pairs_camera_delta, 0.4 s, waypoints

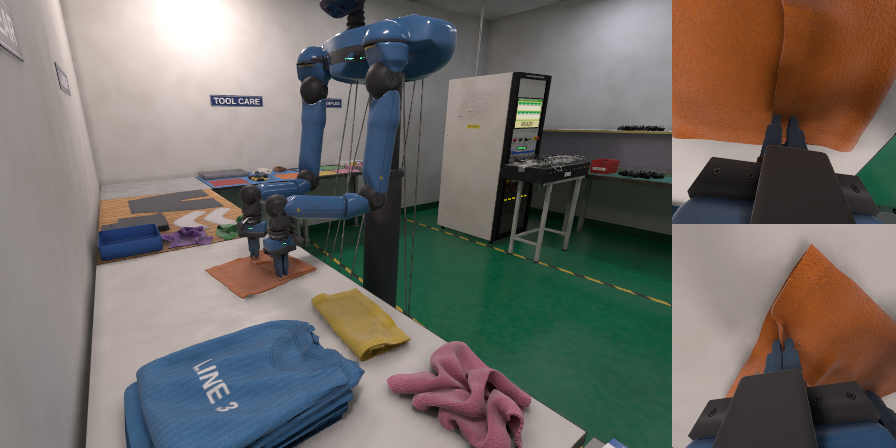R -301 112 1264, 0 96 28, 100 2 -6, 5. L -178 158 1120, 2 95 32, 75 -22 62, 11. Base. Camera 1278, -1 -96 -29

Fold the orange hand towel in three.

R: position x=+14 y=-2 z=+12 rotation rx=+0.7 ry=+7.6 rz=+2.1 grip=+2 | L: position x=-8 y=+3 z=-3 rotation rx=-1.4 ry=+7.3 rz=+2.9 grip=+1 | base forward=+0 left=+0 turn_left=+0.0
